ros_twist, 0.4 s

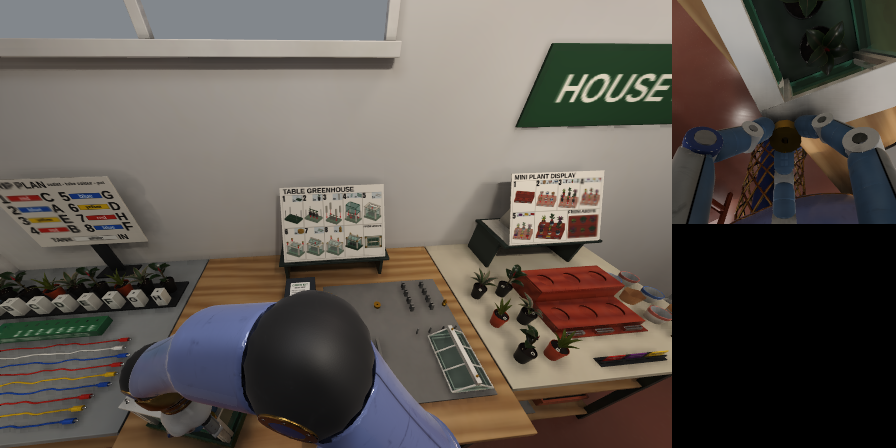R 200 403 180, 0 0 -100, 40 -92 0, 20, tips 0 -18 146, 17 9 147, -15 9 146. Base. Camera 27 143 805, 81 -8 -58, -9 -100 0

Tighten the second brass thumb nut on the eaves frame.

twist: {linear: {x: 0.001, y: 0.001, z: 0.000}, angular: {x: 0.01, y: 0.00, z: -1.30}}
gripper: {position: 0.005}
thumb: {thumb_x: 0.000, thumb_y: 0.000, thumb_z: 0.000}
index: {index_x: 0.000, index_y: 0.000, index_z: 0.000}
middle: {middle_x: 0.000, middle_y: 0.000, middle_z: 0.000}
cmd_vel: {linear: {x: 0.000, y: 0.000}, angular: {z: 0.000}}
